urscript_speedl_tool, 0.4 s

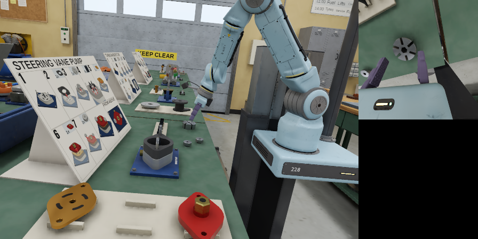R 87 253 1000, -37 93 5, 14 0 99, 68. Camera 312, 3 28 96, 100 -9 0

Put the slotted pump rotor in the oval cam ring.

speedl(in_tool([0.007, -0.007, 0.036, 0.00, 0.00, 0.00]), a=5)
rq_move(14)
